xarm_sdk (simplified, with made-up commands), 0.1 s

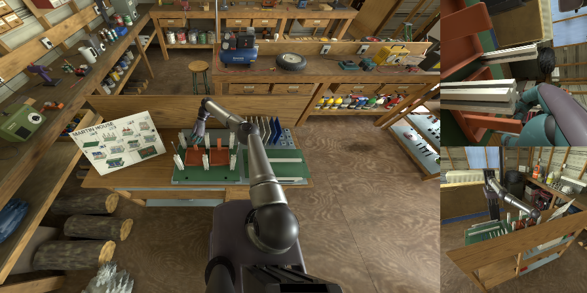R 559 317 148, -12 59 -80, -99 -16 2, 24, tips 15 27 124, 23 66 125, 6 66 126, -10 40 66, -21 38 60. Base. Head 0 56. Camera 15 155 887, 56 0 -83, 0 -100 0
arm.set_servo_cartesian([559.1, 317.2, 148.1, 178.4, 36.7, -81.5])
arm.set_gripper_position(209)
arm.move_thumb(14.9, 27.4, 124.2)
arm.move_index(23.3, 66.0, 125.5)
arm.move_middle(6.0, 66.1, 125.6)
arm.move_ring(-10.0, 40.1, 66.2)
arm.move_little(-21.2, 38.2, 60.2)
base.move(0.0, 0.0, 0.0)
head.move(0.0, 56.0)

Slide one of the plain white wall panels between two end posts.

arm.set_servo_cartesian([559.5, 317.4, 163.1, 178.4, 36.7, -81.5])
arm.set_gripper_position(125)
arm.move_thumb(15.4, 32.3, 123.7)
arm.move_index(23.3, 62.6, 125.0)
arm.move_middle(6.0, 62.7, 125.1)
arm.move_ring(-10.0, 40.1, 65.1)
arm.move_little(-21.1, 38.8, 59.7)
